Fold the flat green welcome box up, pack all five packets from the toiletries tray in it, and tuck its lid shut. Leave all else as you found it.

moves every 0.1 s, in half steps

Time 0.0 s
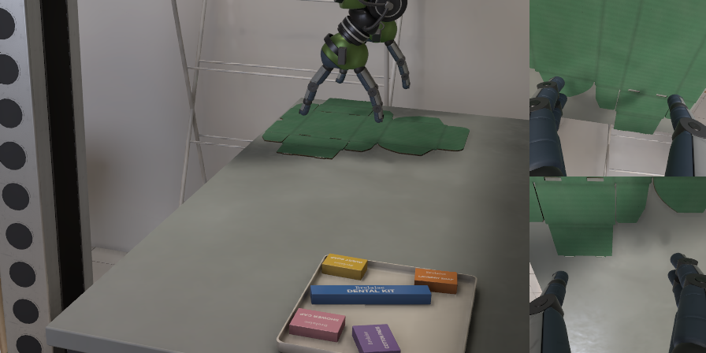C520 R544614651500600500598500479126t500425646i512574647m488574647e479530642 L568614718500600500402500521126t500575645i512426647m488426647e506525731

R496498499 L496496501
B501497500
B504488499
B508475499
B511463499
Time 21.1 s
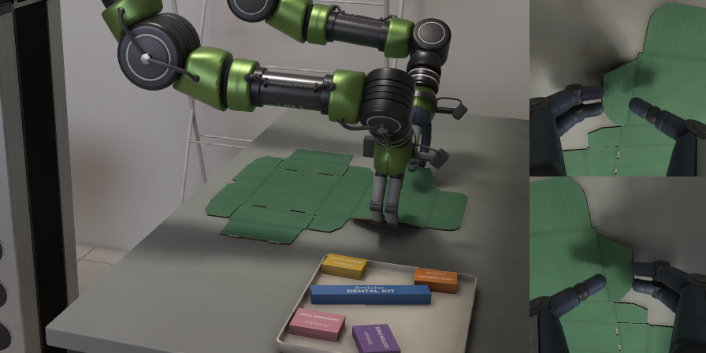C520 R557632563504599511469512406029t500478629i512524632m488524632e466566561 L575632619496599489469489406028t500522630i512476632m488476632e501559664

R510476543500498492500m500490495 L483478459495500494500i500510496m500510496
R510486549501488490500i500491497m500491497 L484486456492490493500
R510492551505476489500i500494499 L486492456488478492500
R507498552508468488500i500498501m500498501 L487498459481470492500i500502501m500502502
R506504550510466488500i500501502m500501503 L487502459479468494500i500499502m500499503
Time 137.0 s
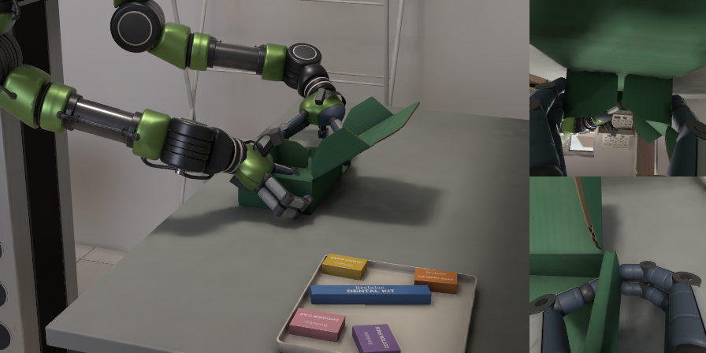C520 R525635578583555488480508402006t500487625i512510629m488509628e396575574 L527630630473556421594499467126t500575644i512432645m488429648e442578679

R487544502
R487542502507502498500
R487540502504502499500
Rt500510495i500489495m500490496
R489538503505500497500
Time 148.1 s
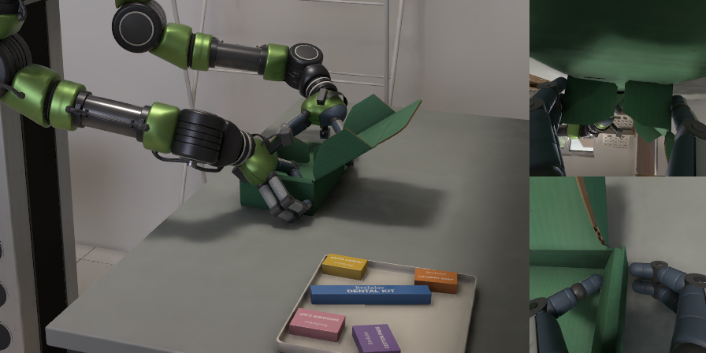C520 R524635580574567498483516403031t500474630i512521630m488524630e398575575 L528630630473556422594499467126t500577644i512431646m488428647e442578679

L500504500t500483505m500513503
Rm500499501 L500508500t500486505i500515503m500508502
Rm500498501 L500510500t500491504i500512502m500505501
Rt500501499 L500512500t500494503i500509502m500503501
Rm500498501 Lt500495502i500508502m500501500
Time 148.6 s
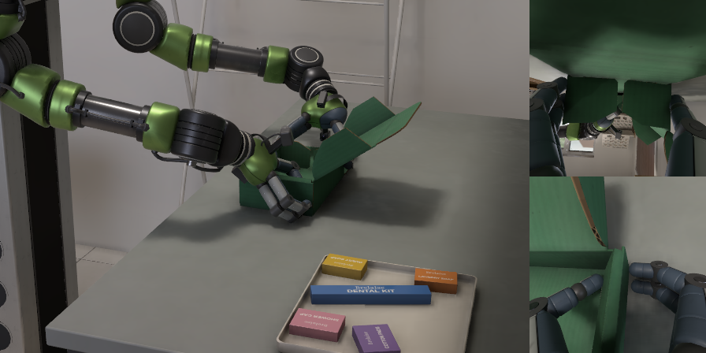C520 R524635580574567498483516403029t500475630i512521630m488522631e398575575 L528631629473556421594499467126t500576645i512432646m488431647e443578679

Lt500496502i500507502m500500499
Rm500499501 Lt500497501i500506501
Li500506501
L500500500t500497501i500505501m500501501
hold
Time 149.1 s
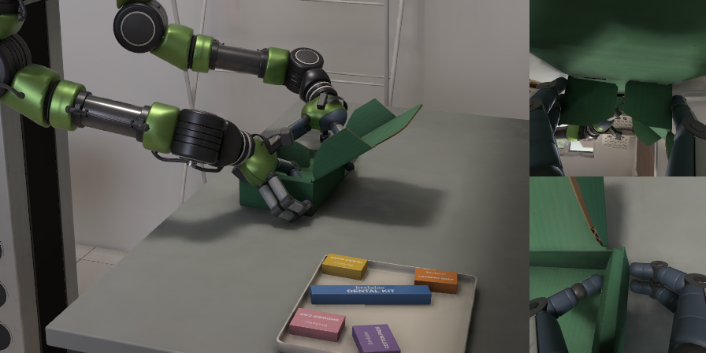C520 R524635580574567498483516403029t500475629i512521630m488521631e398575575 L528632629473556422594499467126t500578644i512431645m488429646e443578679

Rt500500499 Li500504501
Rt500499500m500499500 Lt500496502m500503501
Rt500502500i500499500m500498500 Lt500494503i500505502m500505502
Rt500505498i500497499m500496498 Lt500493503
Rt500509497i500494498m500494498 Lt500493503
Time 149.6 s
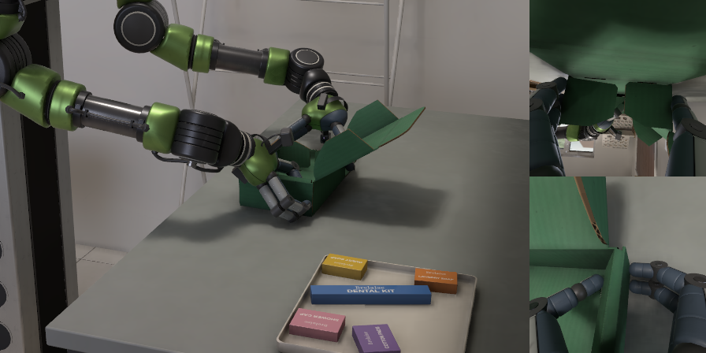C520 R524635580574567498483516403027t500476629i512521630m488520630e398575575 L528632629473556421594499467126t500578644i512431646m488428646e443578679

Rt500508496m500494497 Lt500495502i500505501m500504501
Rt500505498i500495498m500495499
Rt500501501i500497500
Rt500499502m500498501 Lt500496501
Rt500498502i500499500 Lm500503501
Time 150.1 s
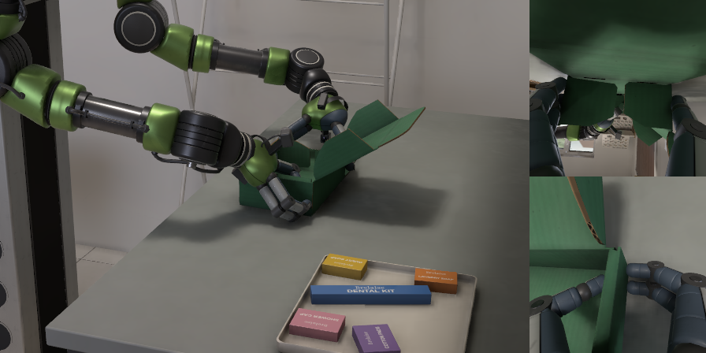C520 R524636580574567498483516403018t500482628i512517630m488517629e398575575 L528632630473556422594499467126t500578644i512431645m488428646e443578679

Rt500498502m500499501 Lt500494503i500506502m500505502
Rt500498501 Lt500490504i500509502m500508503
Ri500500499m500500501 Lt500486506i500512503m500511504
Rt500499500i500500499
Rt500499500i500500501 Li500512503
